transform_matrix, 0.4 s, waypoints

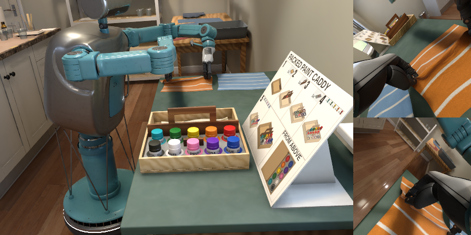R 355 204 37, 0 0 -100, -13 99 0, 0, tips 16 37 124, 22 48 125, 2 46 125. L 551 229 38, 0 1 -100, -13 99 1, 0, tips 12 -45 122, 23 -55 126, 4 -62 124. Base. Camera 692 -1256 518, -19 89 -42, 98 17 -7
right matrix: -0.991 -0.132 0.003 0.355 -0.132 0.991 -0.002 0.204 -0.003 -0.003 -1.000 0.037; gripper: 0.000; thumb: 0.016 0.037 0.124; index: 0.022 0.048 0.125; middle: 0.002 0.046 0.125
left matrix: -0.992 -0.126 -0.002 0.551 -0.126 0.992 0.007 0.229 0.001 0.008 -1.000 0.038; gripper: 0.000; thumb: 0.012 -0.045 0.122; index: 0.023 -0.055 0.126; middle: 0.004 -0.062 0.124
base: 0.000 0.000 0.000

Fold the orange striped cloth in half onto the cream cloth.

right matrix: -0.991 -0.131 0.000 0.355 -0.131 0.991 -0.003 0.204 0.000 -0.003 -1.000 0.041; thumb: 0.019 0.066 0.111; index: 0.018 0.029 0.115; middle: 0.005 0.037 0.120
left matrix: -0.992 -0.127 -0.001 0.552 -0.127 0.992 0.008 0.230 0.000 0.008 -1.000 0.041; thumb: 0.018 -0.065 0.112; index: 0.019 -0.035 0.116; middle: 0.004 -0.056 0.121
